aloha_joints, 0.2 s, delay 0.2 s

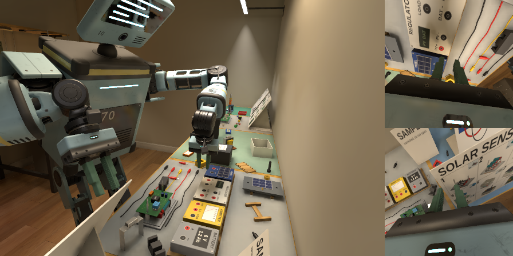R joints 82 66 -56 136 -123 91 62, 452 -291 243, 56 -4 -83, 0 -100 5, 27. L joints 120 29 -120 108 -87 77 5, 423 173 106, -8 21 -97, -94 -33 1, 24. Torso joints 462. Base. Camera 823 -537 505, -52 80 -29, 83 56 5
[2.099, 0.505, -2.088, 1.887, -1.511, 1.347, 0.086, 0.22, 1.428, 1.151, -0.969, 2.380, -2.149, 1.596, 1.075, 0.24, 0.462, 0.000, 0.000, 0.000]

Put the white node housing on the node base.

[2.144, 0.590, -2.155, 1.902, -1.516, 1.361, 0.300, 0.22, 1.429, 1.151, -0.969, 2.380, -2.149, 1.596, 1.075, 0.24, 0.462, 0.000, 0.000, 0.000]
